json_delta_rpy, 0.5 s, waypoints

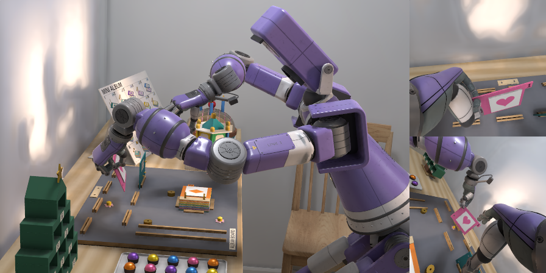R 526 12 231, 36 -2 -93, 79 54 30, 96, tips 15 -12 123, 24 106 124, 6 107 125, -10 40 66. L 680 167 140, -25 -47 -84, -90 -20 38, 0, tips 18 -38 106, 19 -50 107, 7 -44 66, -10 -41 57. Base. Camera 365 1854 763, 4 -96 -28, -100 -5 6

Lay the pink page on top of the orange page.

{"right": {"position": {"x": 13.1, "y": 33.3, "z": 16.3}, "rotation": {"roll": -0.5, "pitch": -6.3, "yaw": 2.3}, "thumb": {"thumb_x": 0.0, "thumb_y": -0.1, "thumb_z": 0.0}, "index": {"index_x": -0.1, "index_y": 0.3, "index_z": 0.7}, "middle": {"middle_x": 0.0, "middle_y": 0.2, "middle_z": 0.0}, "ring": {"ring_x": 0.0, "ring_y": 0.4, "ring_z": 0.3}}, "left": {"position": {"x": -89.3, "y": -35.8, "z": 28.4}, "rotation": {"roll": -14.4, "pitch": 30.3, "yaw": 5.3}, "thumb": {"thumb_x": 2.3, "thumb_y": -15.4, "thumb_z": -10.3}, "index": {"index_x": 3.4, "index_y": 14.7, "index_z": -11.5}, "middle": {"middle_x": 0.0, "middle_y": -0.5, "middle_z": -2.4}, "ring": {"ring_x": 0.0, "ring_y": -0.4, "ring_z": -0.9}}, "base": {"forward": -0.1, "left": 0.0, "turn_left": 0.0}}
